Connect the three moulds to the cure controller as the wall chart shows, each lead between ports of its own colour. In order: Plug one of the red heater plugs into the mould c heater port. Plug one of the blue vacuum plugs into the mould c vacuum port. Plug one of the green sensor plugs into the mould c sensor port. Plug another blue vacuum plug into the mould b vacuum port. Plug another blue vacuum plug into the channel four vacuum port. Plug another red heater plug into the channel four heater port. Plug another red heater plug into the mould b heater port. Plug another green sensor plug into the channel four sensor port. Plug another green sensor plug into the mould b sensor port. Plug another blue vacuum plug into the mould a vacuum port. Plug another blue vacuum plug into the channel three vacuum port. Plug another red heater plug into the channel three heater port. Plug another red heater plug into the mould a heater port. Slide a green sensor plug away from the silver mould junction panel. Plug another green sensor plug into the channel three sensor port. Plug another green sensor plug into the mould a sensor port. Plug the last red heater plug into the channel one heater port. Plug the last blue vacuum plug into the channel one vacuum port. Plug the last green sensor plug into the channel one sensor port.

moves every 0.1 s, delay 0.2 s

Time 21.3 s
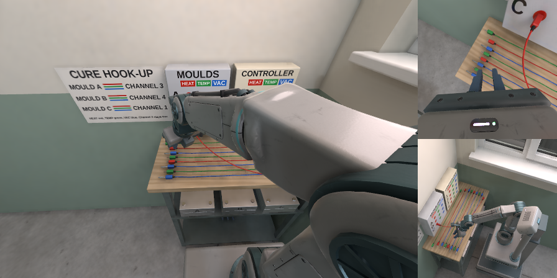C540 R470596358468586539578500563022e530521261

R487510486500470500500
R487511487500470500500
R488513487500469501500
R490522489499470501500
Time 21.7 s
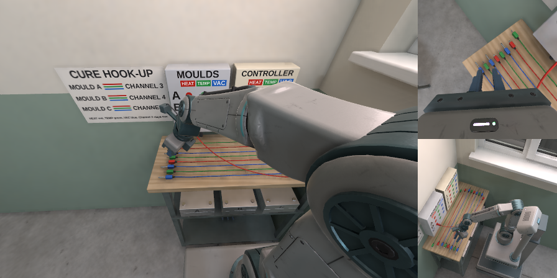C540 R465600352456587523545500589022e531521265

R493535492499473500500
R496542495500479500500
R499539498500485500500
R500527499500491500500
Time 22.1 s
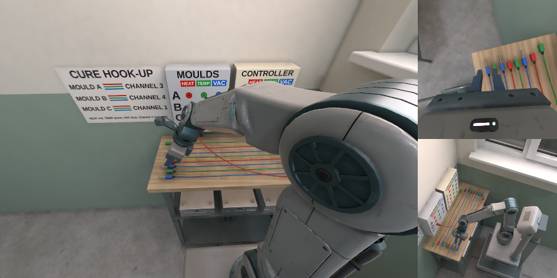C540 R461613348450587502504500600022e529522280

R500513500500495500500
hold
hold
hold
